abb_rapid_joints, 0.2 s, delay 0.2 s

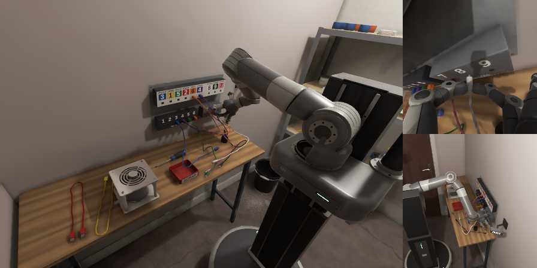R joints 83 75 -51 93 -28 -94 -143, -105 -688 981, 42 -67 -61, -80 4 -59, 5, tips 0 -16 157, 30 126 156, 0 13 159, -30 127 155. Torso joints 919. Base. Camera 655 163 1562, -52 -66 -55, -81 58 7
MoveAbsJ [83.2,74.7,-51.1,92.6,-28.4,-93.5,-143.0], vmax, fine, tool0;
g_MoveTo 5.4;
Set_thumb [0.0,-15.7,156.6];
Set_index [30.3,126.1,155.5];
Set_middle [0.0,13.0,158.6];
Set_ring [-30.3,126.7,155.0];
Set_torso [918.6];
Set_base [0.0,0.0,0.0];

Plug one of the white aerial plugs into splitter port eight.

MoveAbsJ [84.5,76.2,-52.9,85.2,-35.4,-93.8,-135.9], vmax, fine, tool0;
g_MoveTo 0.0;
Set_thumb [0.0,2.6,145.7];
Set_index [30.3,126.1,156.3];
Set_middle [0.0,-15.5,137.9];
Set_ring [-30.3,126.1,155.4];
